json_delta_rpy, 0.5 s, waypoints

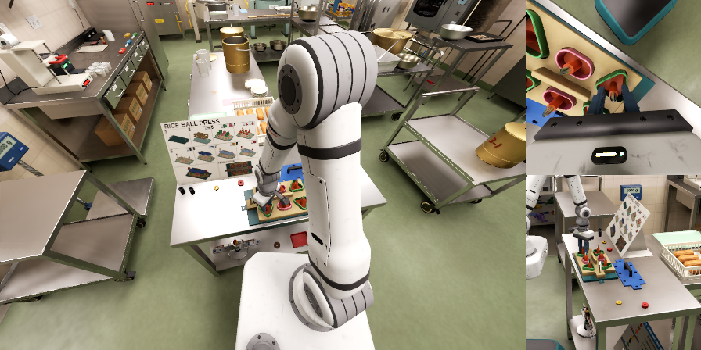R 368 157 63, 0 0 -100, -79 61 0, 30. Camera -1 154 735, 62 3 -78, 5 -100 0

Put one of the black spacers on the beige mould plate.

{"arm": {"position": {"x": 8.0, "y": 33.0, "z": 43.7}, "grip": 0.36}}
